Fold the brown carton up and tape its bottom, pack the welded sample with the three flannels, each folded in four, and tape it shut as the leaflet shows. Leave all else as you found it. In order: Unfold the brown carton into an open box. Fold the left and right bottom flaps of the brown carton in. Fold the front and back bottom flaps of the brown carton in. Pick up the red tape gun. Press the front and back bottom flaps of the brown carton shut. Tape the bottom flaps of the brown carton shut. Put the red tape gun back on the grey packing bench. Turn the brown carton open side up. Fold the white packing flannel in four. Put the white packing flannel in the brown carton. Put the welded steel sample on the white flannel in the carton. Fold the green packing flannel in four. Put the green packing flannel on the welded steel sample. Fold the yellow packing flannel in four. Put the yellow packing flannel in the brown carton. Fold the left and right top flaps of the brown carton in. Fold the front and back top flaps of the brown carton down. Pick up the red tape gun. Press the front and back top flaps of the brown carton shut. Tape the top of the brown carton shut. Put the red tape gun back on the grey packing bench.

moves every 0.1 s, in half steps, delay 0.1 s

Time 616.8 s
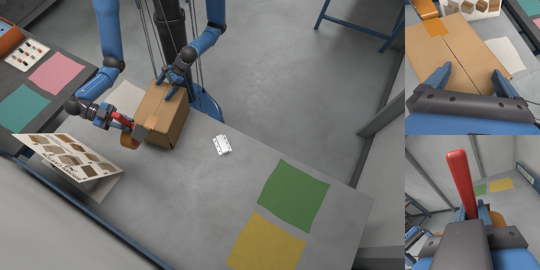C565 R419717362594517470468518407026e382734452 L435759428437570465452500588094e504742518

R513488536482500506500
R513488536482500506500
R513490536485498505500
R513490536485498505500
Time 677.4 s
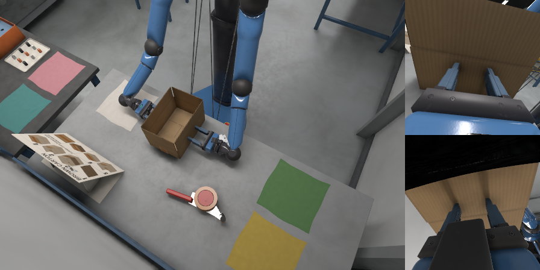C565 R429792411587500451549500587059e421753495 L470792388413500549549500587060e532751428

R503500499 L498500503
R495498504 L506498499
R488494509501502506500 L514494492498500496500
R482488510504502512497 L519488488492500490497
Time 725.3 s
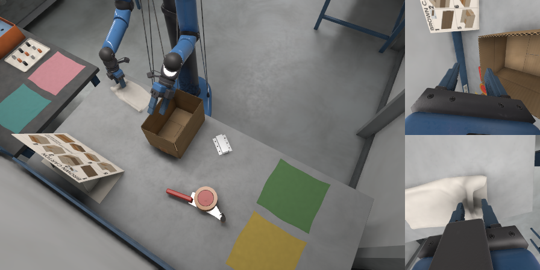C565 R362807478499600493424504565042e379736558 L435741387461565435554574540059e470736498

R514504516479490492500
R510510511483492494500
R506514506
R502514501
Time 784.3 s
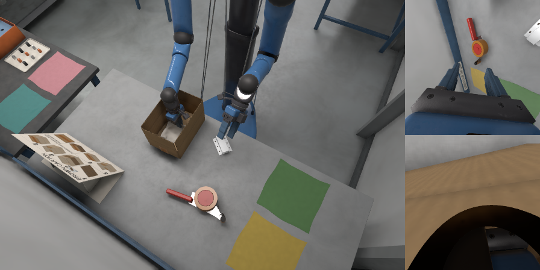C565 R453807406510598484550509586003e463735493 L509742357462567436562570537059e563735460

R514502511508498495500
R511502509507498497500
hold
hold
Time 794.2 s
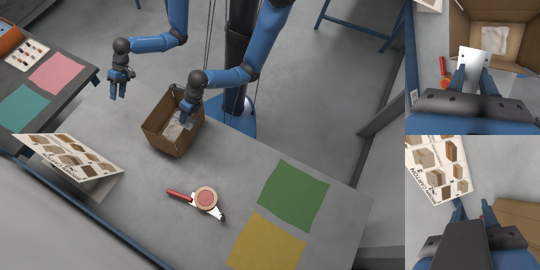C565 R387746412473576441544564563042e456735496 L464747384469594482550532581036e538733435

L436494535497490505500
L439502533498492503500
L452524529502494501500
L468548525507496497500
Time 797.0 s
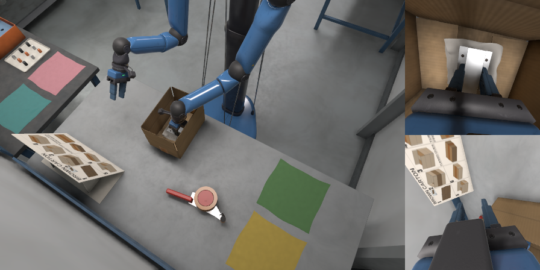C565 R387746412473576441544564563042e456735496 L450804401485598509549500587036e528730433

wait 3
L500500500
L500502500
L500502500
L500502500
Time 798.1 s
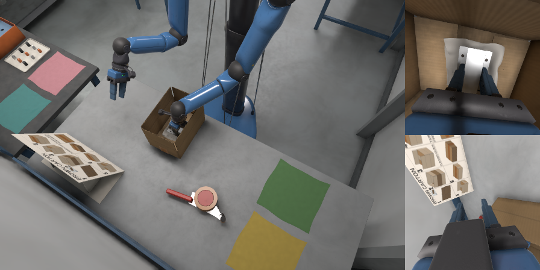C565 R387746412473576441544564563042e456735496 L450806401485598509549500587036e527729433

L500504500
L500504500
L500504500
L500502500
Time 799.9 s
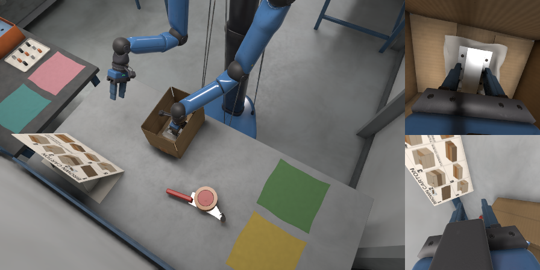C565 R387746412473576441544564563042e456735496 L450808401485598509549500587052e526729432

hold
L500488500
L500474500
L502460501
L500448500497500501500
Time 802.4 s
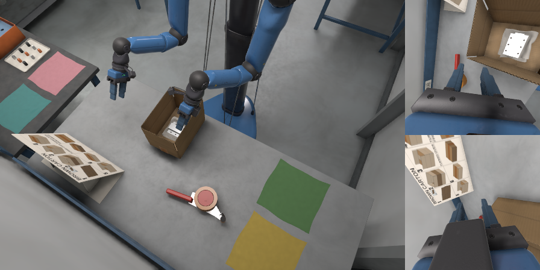C565 R387746412473576441544564563042e456735496 L464746372463585463537550578040e541734437

L549496443492500502500
L549494443492500502500
L545494450493500503500
L540496459493498503500
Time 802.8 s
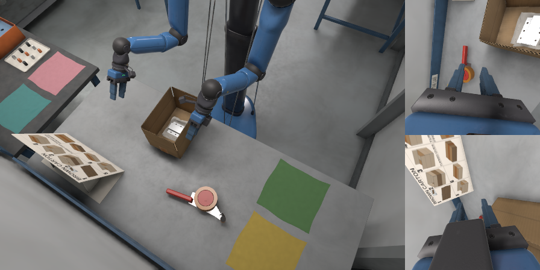C565 R387746412473576441544564563042e456735496 L475745360461582458535555575037e545734436

L529496469
L518498478497500501497
L509498489
hold
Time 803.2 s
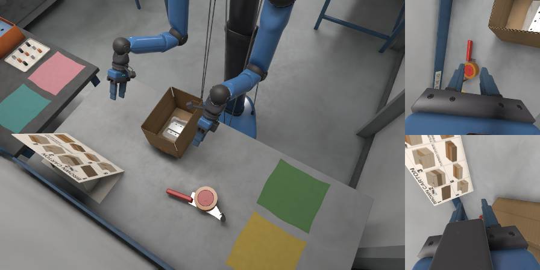C565 R387746412473576441544564563042e456735496 L481744353460580456535558574037e547735435

hold
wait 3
B500501500
B499504500
B499510500
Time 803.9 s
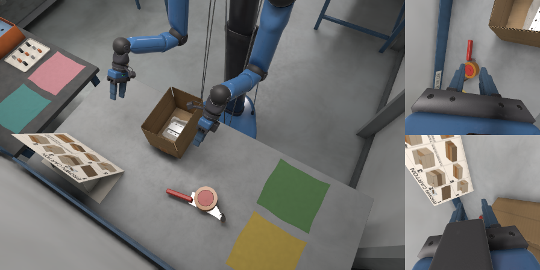C565 R387746412473576441544564563042e456735496 L481744353460580456534558574034e547735435

B499515500
B498520501
B497524501
B497529500
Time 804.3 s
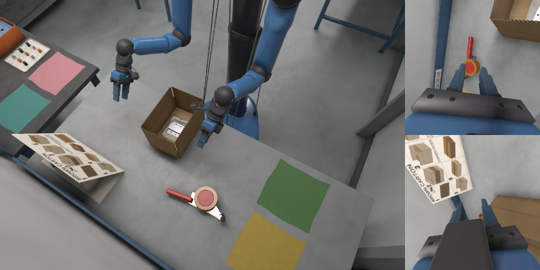C565 R391746410473576441544564563042e461735493 L485744351460580455535558574034e553735433

B496533501
B496538501
B495541501
B495545501
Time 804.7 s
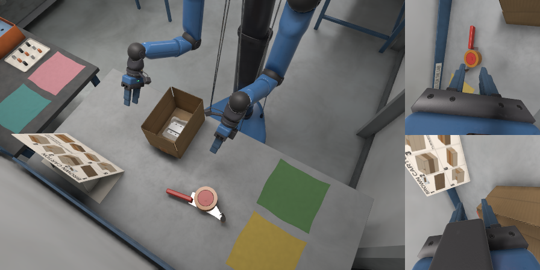C565 R406746403473576441544564563042e475735487 L500744345460580455534558574034e567735427

B495548501
B495550501
B494553501
B494555501
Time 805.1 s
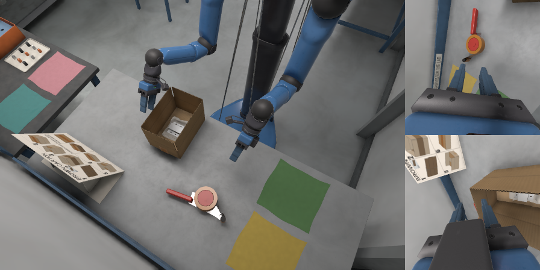C565 R423746395473576441544564563042e494735478 L517744337460580455534558574034e586735418

B494556501
B493557502
B493559502
B493559501
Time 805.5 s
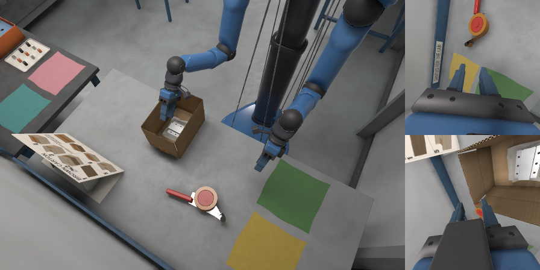C565 R446746384474576441543564563042e517735467 L541744326461580455534558574034e609735408

B494559501
B494558501
B494557501
B494555502
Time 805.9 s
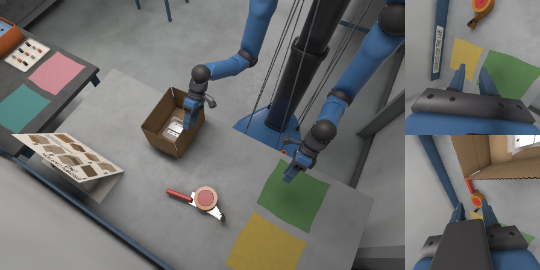C565 R471746372474576441543564563042e541735456 L566744315461580455533558574034e634735397

B494553502
B494551501
B494549501
B495546501
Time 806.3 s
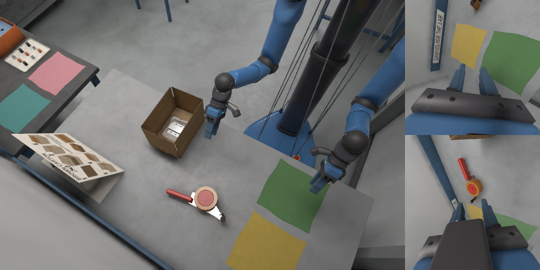C565 R496746360474576441543564564042e563735446 L592744304461580455533558574034e656735387

B496542501
B496539501
B496535501
B496530500
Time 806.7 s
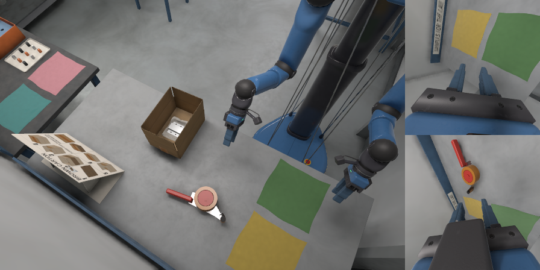C565 R513746353474576441542564564042e581735438 L608744297461580455533558575034e674735379

B497525500
B498521501
B498517501
B499512500
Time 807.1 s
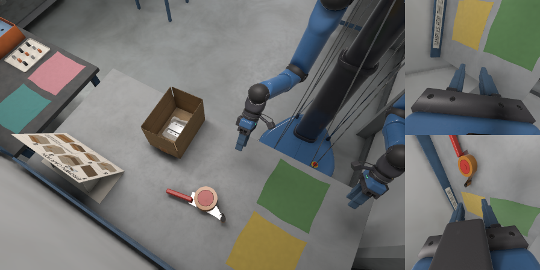C565 R526746347474576441542564564042e592735433 L621744291461580455533558575034e685735375

B500507500
hold
hold
hold
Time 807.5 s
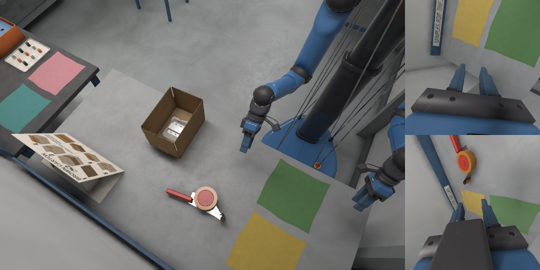C565 R529746345474576441542564564042e595735431 L625744289461580455533558575034e688735373

hold
hold
hold
hold
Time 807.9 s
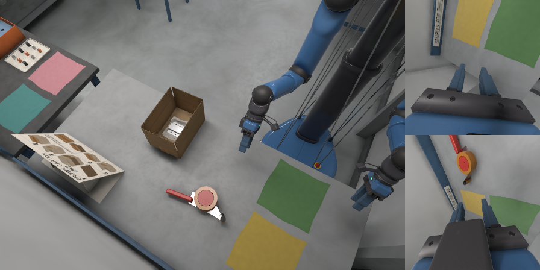C565 R528746346475576440542564564042e595735431 L624744290461580455533558575034e688735373

hold
hold
hold
R500506500e500506500 L500506500e500506500
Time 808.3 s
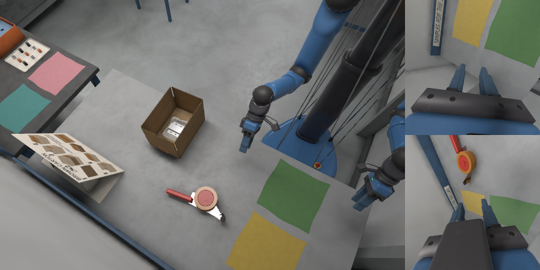C565 R529746346474576441542564564042e595735431 L624744289461580455533558575034e688735373

R500518500e500520500 L500520500e500520500
R502534501e500534500 L502534501e500534500
R500546500e503542502 L500544500e501542503
R500552500e503542502 L500550500e502542504
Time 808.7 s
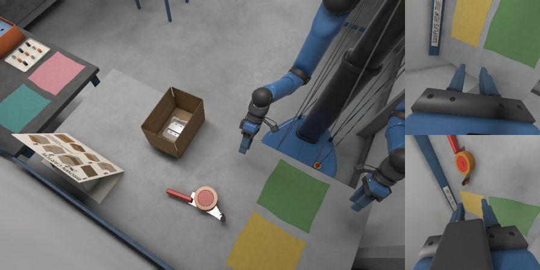C565 R529750346474576441542564564042e595739431 L624749290461580455533558575034e688739373

R500548500e503540502 L500548500e502540504
R500538500e500538500 L500540500e500540500
R502536501e500540500 L500538500e500540500
R502538501e500540500 L500536500e500540500
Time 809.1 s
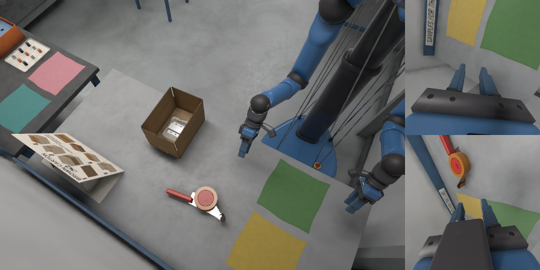C565 R529761346474576440542564564042e596748432 L624759289461580455533558575034e689748374

R500538500e500540500 L502538501e500540500
R500536500e498540499 L500534500e498540499
R500526500e496538495 L500524500e496538495
Re496522495 L500510500e496522495
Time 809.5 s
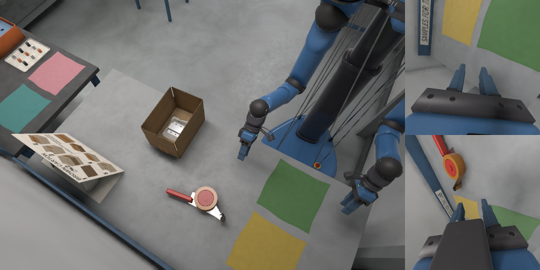C565 R529769346474576441542564564042e596757432 L624767290461580455533558575034e689757374

hold
hold
hold
hold
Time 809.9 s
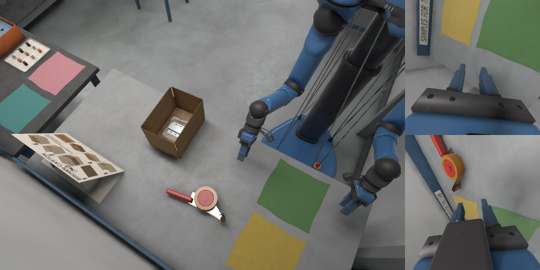C565 R529771346474576440542564564042e595760431 L624769289461580455533558575034e688760373

R505506492504500498497 L494506499504500498500
R512510481508500495500 L487512494508502495500
R518514471510498492500 L479518489510502495500
R526522462514498490500 L472526488516504493500
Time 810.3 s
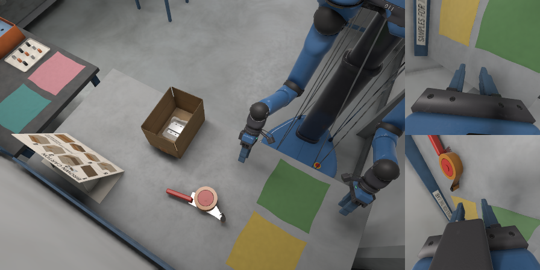C565 R530772344476578443543562566042e594760430 L623770289462582457534555576034e687759371

R532526452516498489500 L466530486520504491500
R535528447518498486497 L463532484521504489500
R536528445519498484500 L461534483521504489500
R536526445519498484500 L461534483521504489497
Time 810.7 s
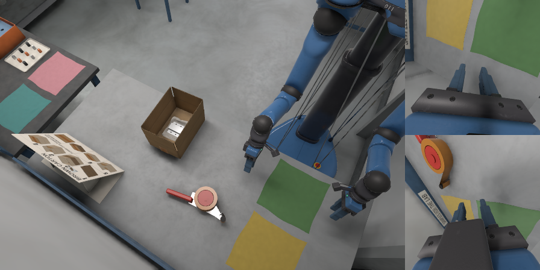C565 R536777335483585451547551572036e590758421 L616776286466588468539544581034e679756362

R535526447518498486500 L463532484522506488497
R537526448520496487497 L462532486523506489500
R538526446520496487500 L462532486522504490500
R538526446518498486500 L464534482520504491500
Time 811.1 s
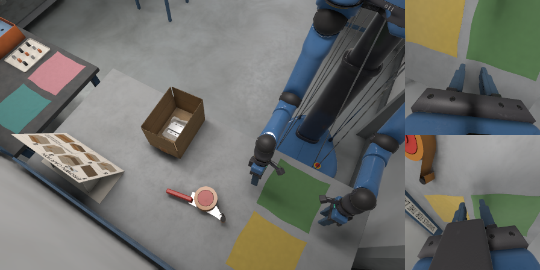C565 R545784321495594467551531580033e586753407 L607785282475596487546523586034e669748350

R534530448519498484500 L470538484518504490500
R531536451519498484500 L478544486517504492500
R520546460517498487500 L484550488513502494500
R505558473515498488500 L490552489510502495500
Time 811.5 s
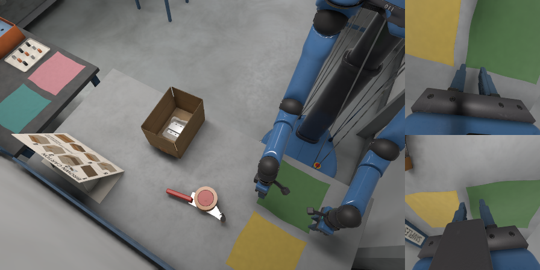C565 R553791309507598482552512585033e582744392 L600794278482598503550507587031e660738339

R499558483512498489500 L494546491510502495500
R495550490510498492500 L495540492508502495500
R494538494508500495500 L497530493505502496500
R495526497505500496500 L499520497504500498500
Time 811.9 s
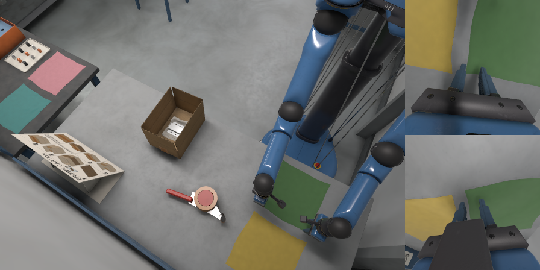C565 R553802305515599491551500586033e577733381 L598803276486598510551498586031e654726331

R498514499 L500508500
hold
L500500500
hold
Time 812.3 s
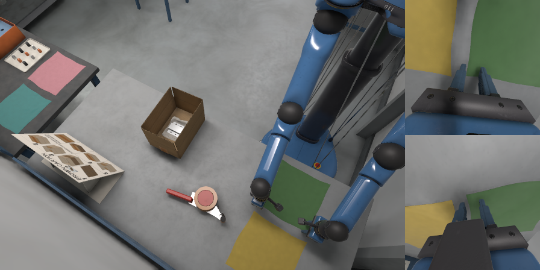C565 R552807304517598495551496586033e575728377 L598807276487598513551495586031e651719327

hold
L502500501
hold
R500496500 L500498500
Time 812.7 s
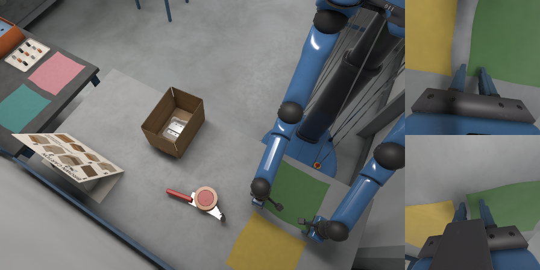C565 R552807304517598494551496586033e575729377 L598807276487598513551496586031e651719327

Re501514503 Le506522506
Re503528507 Le510546514
Re503536507 Le510554514
R500500500e504534505 Le508546510
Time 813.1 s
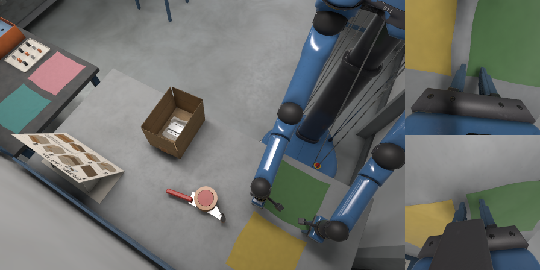C565 R552807304517598494551496586033e575732378 L598807276487598512551496586031e652724328

Re502530504 Le506536506
L500500500
hold
hold
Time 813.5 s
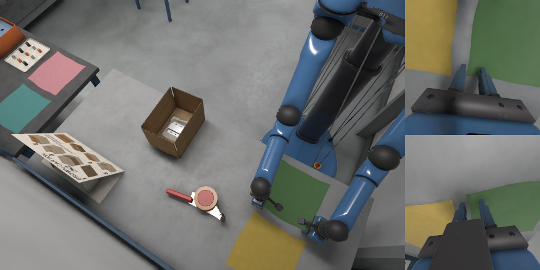C565 R552807304517598494551496586033e576738379 L598807275487598512551496586031e653732330

hold
hold
R500508500 L500508500
R500518500 L500516500
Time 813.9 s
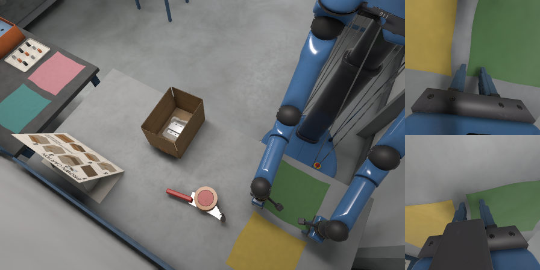C565 R552807304517598494551496586033e576738379 L598807276487598512551496586031e653731330

R500520500502500501500 L499520502e496496495
R501518498 L499518502
R503510499 L502512501
L500502500
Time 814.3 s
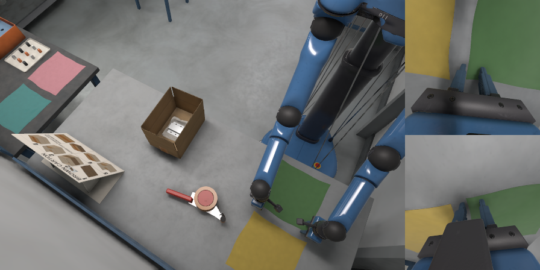C565 R552812304517598495551495586033e575737378 L597811276487598513551496586031e652730328

hold
hold
R499500502
hold
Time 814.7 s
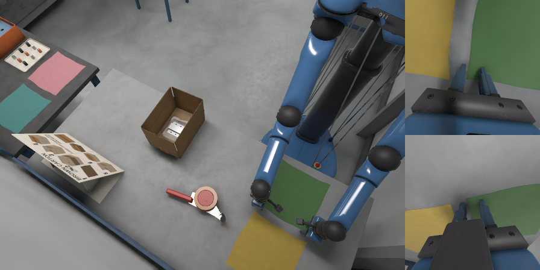C565 R553812304517598495551496586033e576737378 L597812276487598512551496586031e652730328

hold
L502500501
hold
hold
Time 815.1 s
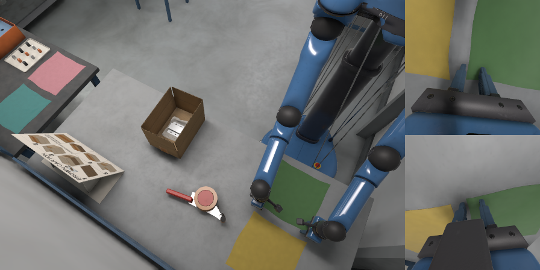C565 R552812304517598495551495586033e576737378 L597812276487598512551496586031e652730328

hold
R500500500
R500502500 L500502500
R503504499 L500504500
R503506499 L500504500
R502506501501500498494 L501506503500502500495
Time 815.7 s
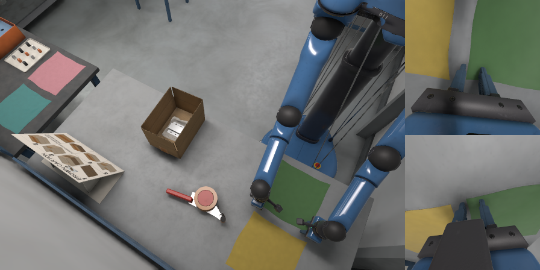C565 R552812304517598495551496586033e575736378 L598812276487598512551496586031e652729328

R503504502
R504504505501500498489 L501504506503500499490
R506506506 L504504509
R506506509501500498485 L505504508503500499493
